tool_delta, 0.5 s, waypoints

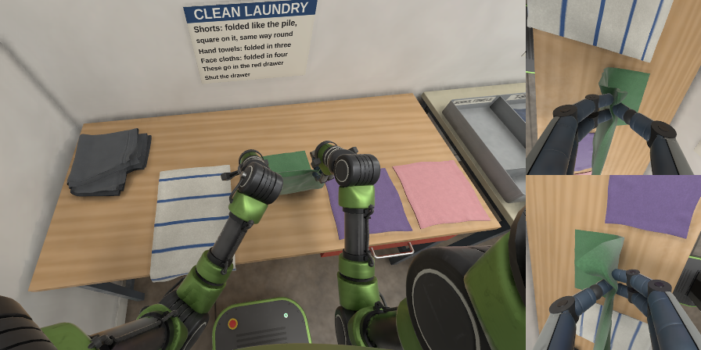R 170 658 427, -4 96 29, 38 28 -88, 0, tips 0 -8 142, 12 6 144, -12 8 145. L -32 659 399, -4 96 29, -26 -29 92, 0, tips 0 7 142, 12 -8 145, -12 -8 144. Base. Head -8 58. Camera 1708, 0 85 53, 100 0 0

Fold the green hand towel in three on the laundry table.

R457667615474493500500t500516491i500487493m500486493 L521328614527504499500t500482490i500515493m500512495 B500500500 E499499
